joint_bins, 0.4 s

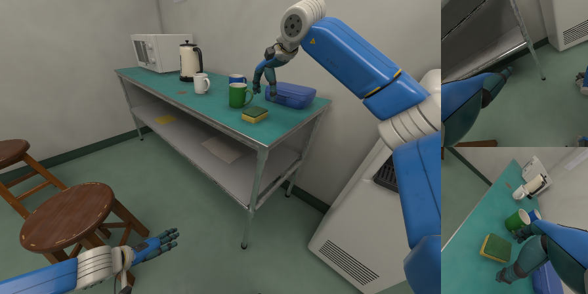R joints 86 62 -45 82 -106 89 -161, 663 -239 909, 3 -13 -99, 97 26 -1, 79, tips 15 2 125, 21 97 126, 4 95 125. L joints 24 75 -66 129 31 -32 47, 372 171 437, -10 -14 -98, -82 57 0, 28, tips 55 -104 75, 26 -141 101, 4 -153 102. Torso joints 276. Base. Head -8 36. Camera 139 -12 1082, 80 -11 -59, -14 -99 0

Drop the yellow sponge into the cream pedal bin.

128 128 128 127 128 128 127 172 128 141 128 128 118 130 128 123 128 128 128 128 128 128 128 128 74 128 128 128 128 128 128 128 128 128 128 128 128 128 128 128
